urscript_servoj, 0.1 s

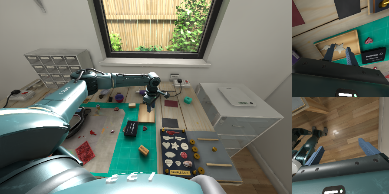R joints 108 106 -97 124 -88 103 0, 267 -460 214, -2 0 -100, 31 -95 -1, 110. L joints 78 38 -92 79 82 -80 -55, 531 225 65, -1 2 -100, -99 12 1, 36. Torso joints 460. Base. Head 28 40. Camera 104 39 548, 68 36 -64, 46 -89 0
servoj([1.8862, 1.8565, -1.6916, 2.1633, -1.5362, 1.7896, 0.0017]) # right
rq_move(0) # right
servoj([1.3608, 0.6647, -1.6007, 1.3825, 1.4300, -1.3997, -0.9613]) # left
rq_move(171) # left
set_torso([0.460])
set_base([0.000, 0.000, 0.0000])
set_head([0.4816, 0.6974])

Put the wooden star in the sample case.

servoj([1.8862, 1.8569, -1.6910, 2.1635, -1.5357, 1.7905, 0.0016]) # right
servoj([1.3745, 0.6540, -1.5894, 1.5014, 1.4200, -1.4481, -0.7043]) # left
rq_move(185) # left
set_head([0.4788, 0.6974])
